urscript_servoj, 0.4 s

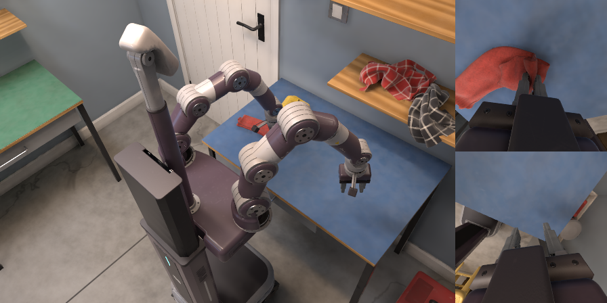R joints 31 10 20 111 8 33 -77, 378 -362 952, 14 1 -99, 63 -78 8, 50. L joints -17 40 25 87 -6 22 -12, 487 68 797, 11 1 -99, -55 -83 -7, 13. Torso joints 661. Base. Camera -384 -659 2066, 41 51 -76, 70 -71 -9
servoj([0.5474, 0.1729, 0.3466, 1.9365, 0.1430, 0.5737, -1.3465]) # right
rq_move(120) # right
servoj([-0.2950, 0.6948, 0.4407, 1.5135, -0.1005, 0.3906, -0.2053]) # left
rq_move(219) # left
set_torso([0.661])
set_base([0.000, 0.000, 0.0000])

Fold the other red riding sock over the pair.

servoj([0.5477, 0.1539, 0.3855, 1.9134, 0.1425, 0.5769, -1.3460]) # right
servoj([-0.3384, 0.7163, 0.3805, 1.5816, -0.1269, 0.3614, -0.1391]) # left
rq_move(184) # left
set_torso([0.662])
set_base([0.000, 0.000, -0.0001])
